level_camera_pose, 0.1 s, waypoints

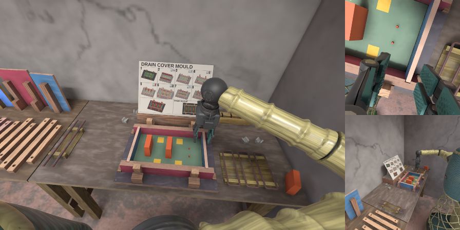R 141 523 452, -2 100 1, 100 2 -7, 48. Base. Camera 1492, 2 67 75, 100 -3 0
R535631363498600501600502493048 B500500500

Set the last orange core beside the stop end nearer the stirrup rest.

R554633358500600500600500494048
